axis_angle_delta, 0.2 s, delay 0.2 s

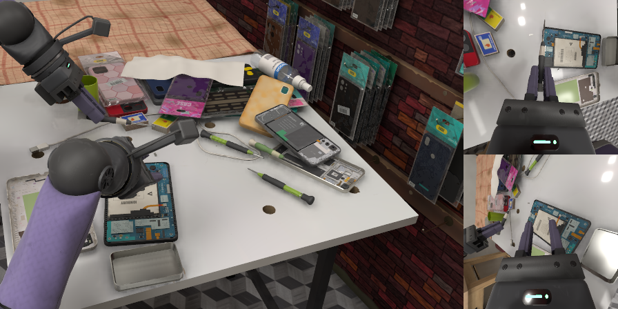R 447 -27 101, 55 61 -57, 29 -78 -56, 26. L 412 144 94, 56 -28 -77, -30 -95 13, 9. Camera 300 -595 551, 35 73 -59, 92 -39 7

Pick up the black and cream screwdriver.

right position: -2.0 1.6 3.8; rotation: 0.68 0.59 -0.44 28.9
left position: -0.6 -5.4 6.9; rotation: -0.39 0.49 -0.78 22.1; gripper: 0.0
